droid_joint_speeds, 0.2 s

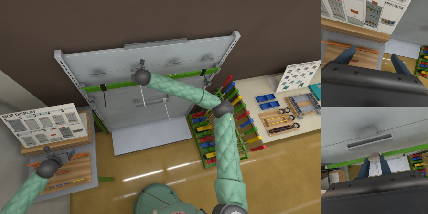R joints 83 28 -72 94 53 -89 63, 934 -49 483, 57 -3 -82, -5 -100 0, 29. L joints 76 90 -89 129 60 -56 45, 622 504 290, 51 -2 -86, -5 -100 0, 102. Torso joints 858. Base. Camera 339 67 1355, 37 -20 -91, -28 -95 9

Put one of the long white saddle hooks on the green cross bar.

[-0.05, 0.00, -0.01, -0.02, -0.03, 0.04, -0.01, 1.00, 0.00, 0.00, 0.00, 0.01, 0.00, 0.00, 0.00, 0.07, 0.000, 0.000, 0.000, 0.00]
